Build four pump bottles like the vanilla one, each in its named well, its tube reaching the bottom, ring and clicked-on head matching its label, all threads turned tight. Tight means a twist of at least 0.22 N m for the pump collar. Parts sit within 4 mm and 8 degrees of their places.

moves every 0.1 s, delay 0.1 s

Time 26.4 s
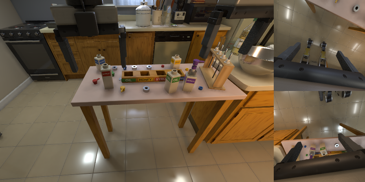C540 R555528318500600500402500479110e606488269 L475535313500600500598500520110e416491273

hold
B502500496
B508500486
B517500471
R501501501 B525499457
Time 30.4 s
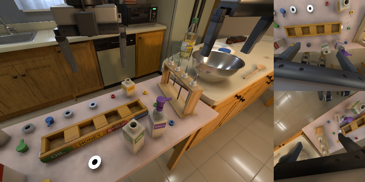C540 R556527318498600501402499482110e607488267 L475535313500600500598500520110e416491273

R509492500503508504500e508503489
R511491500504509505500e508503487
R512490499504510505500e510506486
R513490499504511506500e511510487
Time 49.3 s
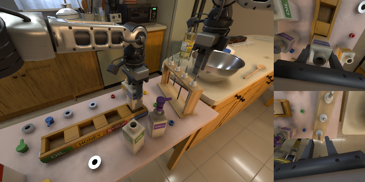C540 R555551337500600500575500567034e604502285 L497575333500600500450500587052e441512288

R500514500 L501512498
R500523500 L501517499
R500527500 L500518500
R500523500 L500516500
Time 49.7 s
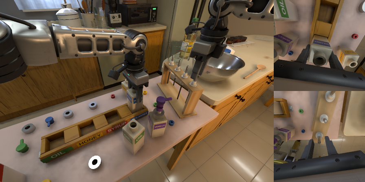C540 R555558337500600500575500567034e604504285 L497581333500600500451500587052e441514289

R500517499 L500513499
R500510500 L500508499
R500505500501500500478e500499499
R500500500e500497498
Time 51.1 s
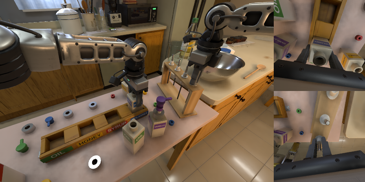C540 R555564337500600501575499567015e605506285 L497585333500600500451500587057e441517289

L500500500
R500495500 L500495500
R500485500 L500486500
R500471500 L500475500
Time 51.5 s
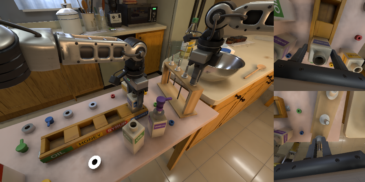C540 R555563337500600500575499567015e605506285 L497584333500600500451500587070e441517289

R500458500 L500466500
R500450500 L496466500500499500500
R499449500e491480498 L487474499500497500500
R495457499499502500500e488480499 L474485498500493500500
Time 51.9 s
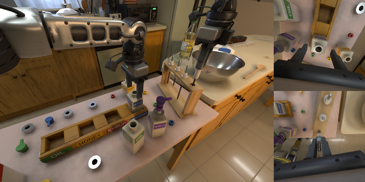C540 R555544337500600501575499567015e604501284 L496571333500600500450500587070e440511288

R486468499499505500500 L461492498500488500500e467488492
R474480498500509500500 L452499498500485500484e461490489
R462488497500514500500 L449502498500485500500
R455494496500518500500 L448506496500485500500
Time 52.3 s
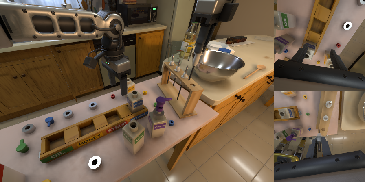C540 R547532336500600500581500559015e597493285 L478568332500600500435500576055e427506284

R452498496500519500500 L449507497500485500500
R451501496500519500500 L449510497499485500500
R452503497500519501500e466486509 L449511497499485500500
R452505497500519501500 L450514497500485500500
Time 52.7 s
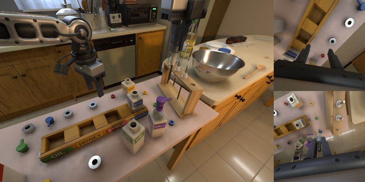C540 R526532335500600500594500534015e584487291 L456572331500600500420500560054e410506278

R452507496501519500500 L451516497500485501500
R453511496501519500500 L452519498500486501500
R454515496500518501500 L453522498500486500500
R463517497500514501500 L457527498500487500500e481511487
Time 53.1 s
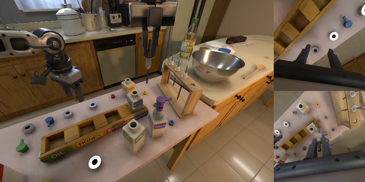C540 R506535333500600500600500506015e569483294 L435579330500600500409500541054e398510271

R477517498500509500500 L464531498500489500500e486513491
R491513499500505500500 L475530499500493501500e491512494
R498507500 L487525499500496501500
L496515500
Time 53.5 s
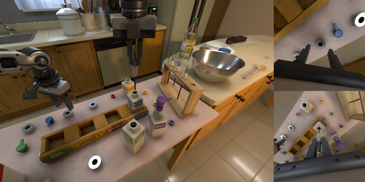C540 R497541333500600500600500494015e560484297 L422592329500600500404500528054e391515267

L499507500
R500499500
L500500500
hold
R499505500
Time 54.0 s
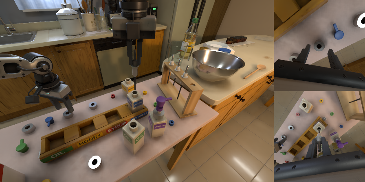C540 R497542333500600500600500494015e560484297 L421595329500600500404500527054e391517267

R499514500
R499526500 L500504500
R500537500 L501512500
R500539500e500510507 L501518499
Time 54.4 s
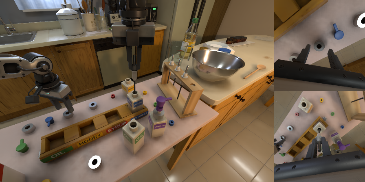C540 R497547333500600500600500494015e560486298 L421595329500600500404500527054e391517267

R500534500 L500519499
R500528499 L500515500
R500525500 L500509500
R500522500 L500503501500500500478
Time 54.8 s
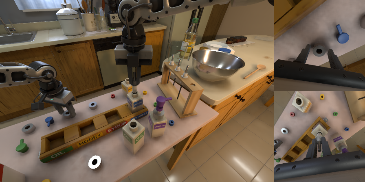C540 R497562332500600500600500494015e560490301 L421602329500600500404500527054e392521269

R500519500 L500499500
R500514500
hold
R500501500
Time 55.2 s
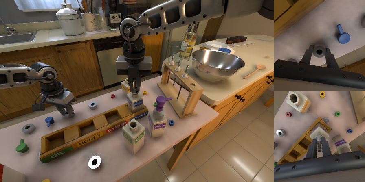C540 R497571332500600500600500494015e559494303 L421603329500600500404500527037e392521269

L500500500500500499492
hold
L500500500500500500500
hold
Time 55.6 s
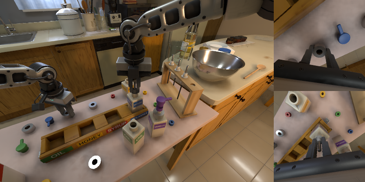C540 R497571332500600500600500494015e559494303 L421603329501600500404501527037e391521268

hold
R500500500500500500515
hold
hold
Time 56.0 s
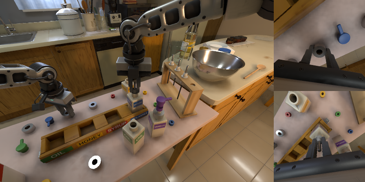C540 R497571332500600500600500494017e559494303 L421603329500600500404500527037e391521269

hold
R500495500 L501494500500499500500
R500486500 L503485500500498500500
R500476500 L511473501500492500500
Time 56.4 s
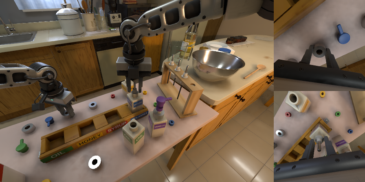C540 R497570332500600500600500494030e559493303 L421602329500600500404500527037e391520268

R500468500 L522463501500482500500
R504470498499503500500 L533459502500474500500
R511478495498510500500 L541459502500468500500e521473510
R521486491497520501500 L546462503500463500500e527472512
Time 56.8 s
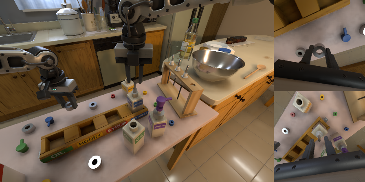C540 R497559332500600500600500493030e560489300 L430588329500600500400500503037e394513269

R532489488496530501500e530488485 L549464503500461500500
R539491485495536502508e541495484 L551467502500460500500
R541494483494539503500e548503484 L552468502500458500500
R542498483494540504500e553513484 L553471503499457500500
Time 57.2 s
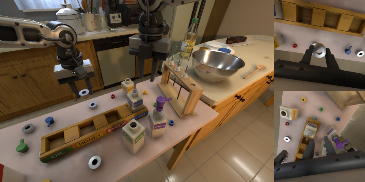C540 R510553327497600495589501454032e573486295 L451572330500600500414500449037e407502274

R541501484495541504500e556521482 L554472504500457499500
R539507485496539504500e554529481 L554474503500456499500
R536515486497536505500e549534479 L555476503500455500500
R528527490498528504500e539536484 L553482503500457500500
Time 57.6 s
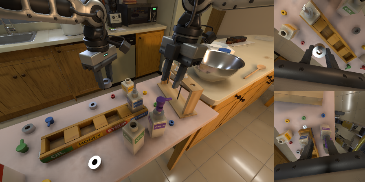C540 R527554320486599493548501412038e596494287 L474560331500600500461500408037e426494278

R517538495499517502500e523530493 L548487503500462500500
R507547498499508500500e511523501 L535495502500470500500
R502553499e503524508 L521504501500481500500
R500554500500500500500e501524510 L511507501501490499500
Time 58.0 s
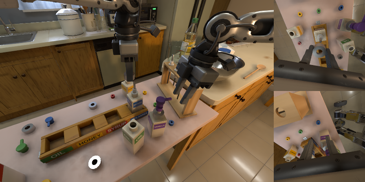C540 R535569317480598496521500402038e608507283 L494554332499600499516500401037e445492280

R500552501e501525509
R500543500e499520508
R500530500
R500517500
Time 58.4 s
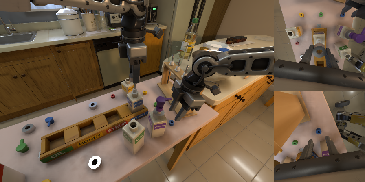C540 R536591317480598496521500402038e608517287 L497556332500600500525500403037e447493280

R500507500 L500500500
hold
hold
hold
R500507500 L501509500
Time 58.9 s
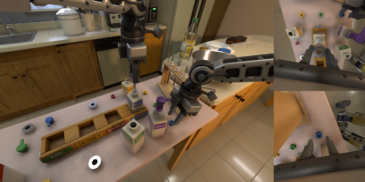C540 R535596317480598496521500402038e607519288 L497556332500600500524500403037e447493280

R500514500 L501518501
R500517500 L501525501
R499515500e499512503 L501527500
R499510500 L500525499
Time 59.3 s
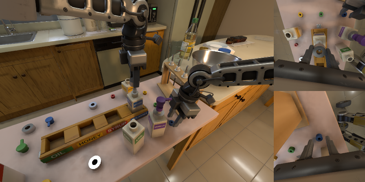C540 R535600317480598496520500402038e606521289 L497563333500600500524500403037e447495282

R500505500500500500480 L500520500
L500515500
R500499500 L500513500
R500498500500500500497 L500508500
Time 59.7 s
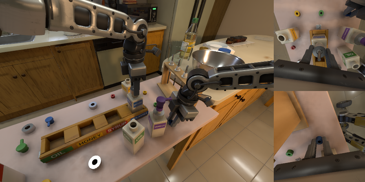C540 R535603317480598496521500402020e606523290 L497572332500600500524500403037e447499283

R500499500
hold
hold
L500502500500522500500
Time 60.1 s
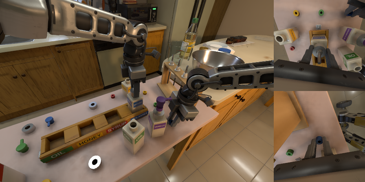C540 R535603317480598496521500402020e606523290 L497573333500600500524500403037e447499284

L500502500500544500500
L500502500500553500500
L500502500500554501500
L500502500500555500500
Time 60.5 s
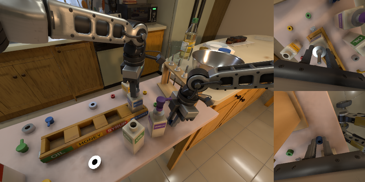C540 R535603317480598496521500402020e607523290 L497574333500600500465500406037e445502285

L500502500500555500500
L500502500500554500500
L500502500500554500500
L500502500500555500500
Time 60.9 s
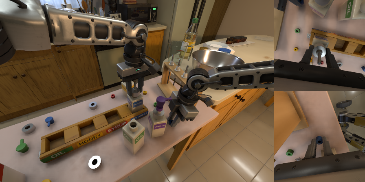C540 R535603317480598496521500402020e607523290 L497574333500600500409500459037e443506287

L500502500500555500500
L500502500500555500500
L500502500500554500500
L500502500500554500500
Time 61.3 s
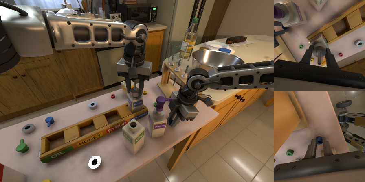C540 R535603317480598496521500402020e607523290 L497574333500600500407500537037e442509288

L500502500500555500500e498504501
L500502500500555500500
L500502500500554500500
R500500500 L500502500500554500500
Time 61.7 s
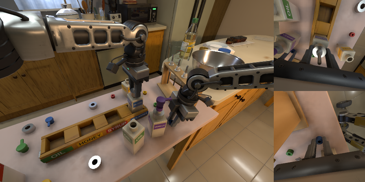C540 R535603317480598496521500402020e606523290 L497574333500600500461500592037e441512288

L500502500500555500500
L500502500500555500500
L500502500500555500500
L500502499500555500500
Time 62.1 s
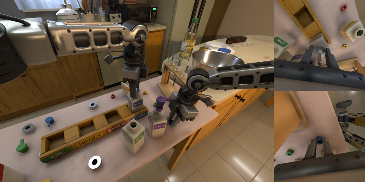C540 R535603317480598496521500402020e607523290 L497574333500600500539500592037e440515289

L500502499500554500500
L500502500500554500500
L500502500500555500500
L500502500500555500500
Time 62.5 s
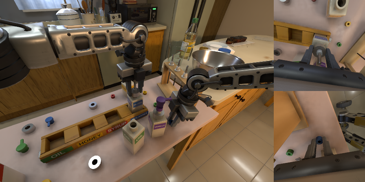C540 R535603317480598496521500402020e607523290 L497574333500600500593500537037e439517289

L500502499500554500500
L500502499500554500500
L500502500500551500500
L499502500499533500500
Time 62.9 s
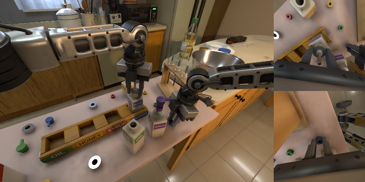C540 R535603317480598496521500402020e607523290 L497574333500600501592500460037e439519290

L500502500499509500511
L500502499500480500500e499496499
L499500500500456500500
L499499500500445500500
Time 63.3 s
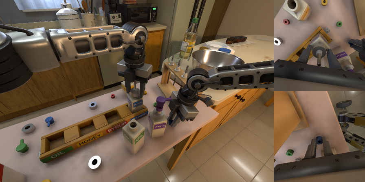C540 R535603317480598496521500402020e607523289 L497575332500600500593500463048e439519290

L500500500500444500500
L501500500500444500500
L500499500500443500500
L500500500500443500500
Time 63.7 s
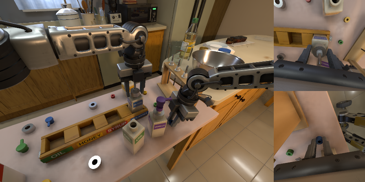C540 R535603317480598496521500402020e607523290 L497575333500600500590500544048e439517289

L500500500500444500500
L500500500500444500500e501492498
L500500500500444500500
L500500500500443500500
